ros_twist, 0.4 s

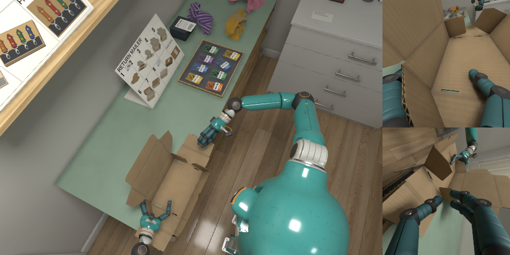R 407 -215 951, 31 85 -42, 28 35 90, 14, tips 0 -16 146, 12 15 147, -12 15 147. L 494 96 876, 23 -90 -36, -96 -16 -21, 88, tips 0 53 145, 12 -52 147, -12 -52 147. Base. Camera 218 178 2032, 23 -37 -90, -90 -43 -5

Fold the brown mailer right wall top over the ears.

right_twist: {linear: {x: -0.087, y: -0.180, z: -0.100}, angular: {x: 0.50, y: -0.40, z: 0.02}}
right_gripper: {position: 0.015}
right_thumb: {thumb_x: 0.000, thumb_y: 0.000, thumb_z: 0.000}
right_index: {index_x: 0.000, index_y: 0.000, index_z: 0.000}
right_middle: {middle_x: 0.000, middle_y: 0.000, middle_z: 0.000}
left_twist: {linear: {x: 0.000, y: 0.000, z: 0.000}, angular: {x: 0.00, y: 0.00, z: 0.00}}
left_gripper: {position: 0.095}
left_thumb: {thumb_x: 0.000, thumb_y: 0.000, thumb_z: 0.000}
left_index: {index_x: 0.000, index_y: 0.000, index_z: 0.000}
left_middle: {middle_x: 0.000, middle_y: 0.000, middle_z: 0.000}
cmd_vel: {linear: {x: 0.000, y: 0.000}, angular: {z: 0.000}}
